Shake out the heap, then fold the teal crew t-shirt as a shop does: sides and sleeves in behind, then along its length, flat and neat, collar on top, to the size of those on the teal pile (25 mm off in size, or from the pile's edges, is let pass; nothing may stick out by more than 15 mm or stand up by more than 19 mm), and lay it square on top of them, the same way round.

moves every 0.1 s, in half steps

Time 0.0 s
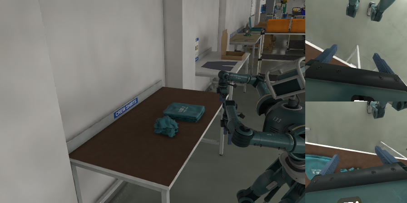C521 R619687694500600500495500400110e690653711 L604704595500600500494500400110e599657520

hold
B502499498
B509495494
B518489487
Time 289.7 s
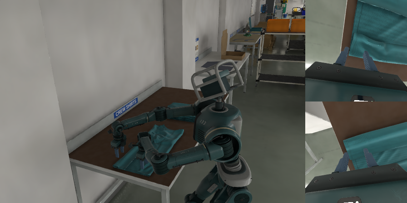C521 R435739617496599512547491588046e505679644 L477744593496599511544491589045e502687515

L504498526500504500500 B501505509
L503500518500504500500 B501504507
L503500511 B500503505
L502500507
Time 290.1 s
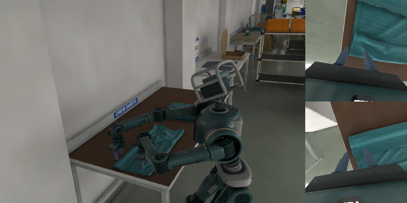C521 R434739612496599512545491589046e503679640 L477744593497599511545492589045e503687515

hold
hold
hold
hold
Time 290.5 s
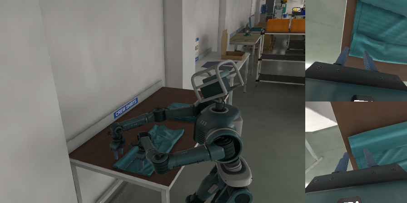C521 R434739612496599512545492589046e503679640 L477744593496599511545491589045e503687515

R501514498 L501510498
R501528498 L501518498
R501536498 L499524497
R501534498500500500497 L499522497500500500497
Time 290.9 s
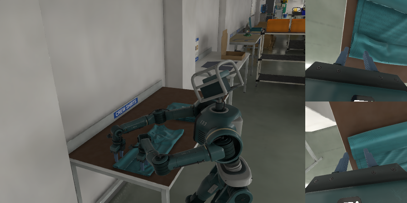C521 R434744612496599512545491589046e503682639 L477748593497599511545491589045e503688515

R503534497 L499522497
R503534497 L501522498
R501534498 L501524498
R501532498 L501520498
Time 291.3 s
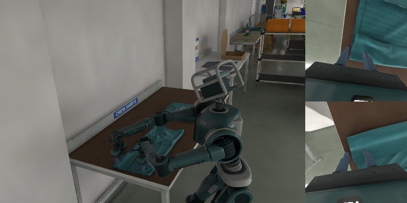C521 R435752611496599512545491589043e504685637 L477752592497599511545491589042e504691515

R500520500 L499512497
hold
R500500500
hold
R500502500 L500502500
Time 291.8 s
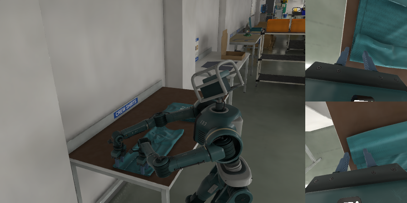C521 R435753611496599512545491589043e504686636 L477753592497599511545491589042e504691515

R500506500 L500506500
R500512500 L500510500
R500516500 L500512500
R500516500 L500512500
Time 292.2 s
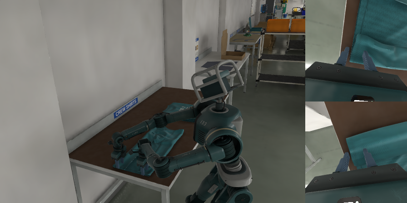C521 R435756611496599512545491589043e504687636 L477756592497599511545491589042e504692515

R500510500
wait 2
L500500500
hold
R500502500 L500504500
R500508500 L500510500
